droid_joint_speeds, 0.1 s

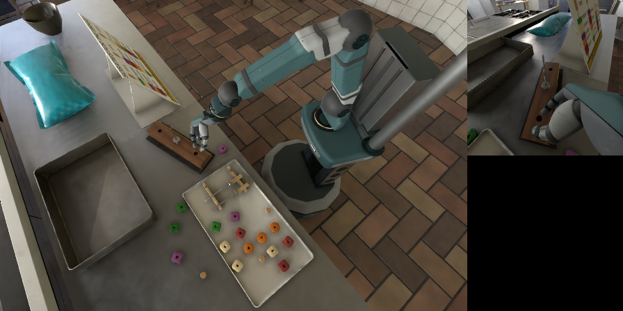R joints -3 11 108 28 76, 623 64 89, 30 60 -74, 53 -75 -39, 14, tips 15 27 125, 16 67 126, 7 43 74. Torso joints 504. Camera 583 477 810, -9 -43 -90, -97 23 -1

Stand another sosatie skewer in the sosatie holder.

[-0.17, 0.18, -0.44, 0.82, 0.03, 0.86, 0.000, 0.000, 0.000, 0.000, 0.000, 0.000, 0.000, 0.000, 0.000, 0.000]
